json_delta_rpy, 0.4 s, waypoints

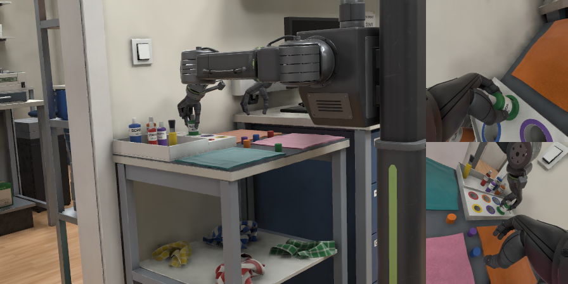R 513 -164 903, 0 1 -100, 76 64 1, 42, tips 13 12 105, 20 66 106, 5 67 105, -9 34 56, -18 33 50. L 674 -21 866, 0 0 -100, -97 25 0, 28, tips 13 -18 105, 20 -58 105, 6 -58 105, -9 -36 47, -18 -35 43. Base. Camera -671 1260 1095, 69 -71 -15, -72 -69 -5

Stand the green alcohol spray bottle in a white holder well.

{"right": {"position": {"x": 0.1, "y": 0.7, "z": 0.0}, "rotation": {"roll": -0.1, "pitch": 0.0, "yaw": -0.4}, "thumb": {"thumb_x": 0.1, "thumb_y": -0.1, "thumb_z": 0.0}, "index": {"index_x": 0.0, "index_y": 0.2, "index_z": 0.0}, "middle": {"middle_x": 0.0, "middle_y": 0.2, "middle_z": 0.1}, "ring": {"ring_x": -0.1, "ring_y": -0.5, "ring_z": 0.0}, "little": {"little_x": 0.3, "little_y": 0.0, "little_z": -0.9}}, "left": {"position": {"x": 0.6, "y": -0.1, "z": -0.1}, "rotation": {"roll": -0.2, "pitch": -0.4, "yaw": -0.5}, "grip": 0.41, "thumb": {"thumb_x": 0.1, "thumb_y": 3.1, "thumb_z": 0.2}, "index": {"index_x": -0.2, "index_y": -3.3, "index_z": 0.3}, "middle": {"middle_x": -0.3, "middle_y": -3.1, "middle_z": 0.7}, "ring": {"ring_x": -0.1, "ring_y": -0.2, "ring_z": -0.4}, "little": {"little_x": 0.6, "little_y": 1.0, "little_z": 1.0}}}
